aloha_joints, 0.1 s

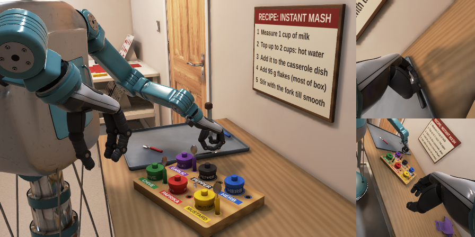R joints 80 90 -73 115 114 -62 -40, 378 -348 302, 0 1 -100, 50 87 0, 28, tips 15 26 125, 24 68 125, 6 69 125. L joints 20 41 -39 100 7 -73 72, 466 320 30, 0 0 -100, -86 -51 0, 0, tips 18 -40 106, 19 -51 108, 6 -43 69. Torso joints 384. Base. Camera 632 -823 530, -23 92 -31, 97 23 -5
[0.348, 0.723, -0.678, 1.754, 0.118, -1.282, 1.265, 0.00, 0.018, -0.040, 0.106, 0.019, -0.051, 0.108, 0.006, -0.043, 0.069, 1.393, 1.567, -1.276, 2.014, 1.990, -1.088, -0.695, 0.29, 0.015, 0.026, 0.125, 0.024, 0.068, 0.125, 0.006, 0.069, 0.125, 0.384, 0.000, 0.000, 0.000]

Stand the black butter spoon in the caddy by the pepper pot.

[0.345, 0.714, -0.681, 1.729, 0.110, -1.261, 1.266, 0.00, 0.018, -0.042, 0.105, 0.020, -0.049, 0.107, 0.006, -0.044, 0.068, 1.393, 1.567, -1.276, 2.014, 1.990, -1.088, -0.695, 0.29, 0.015, 0.025, 0.125, 0.024, 0.068, 0.125, 0.006, 0.069, 0.125, 0.384, 0.000, 0.000, 0.000]
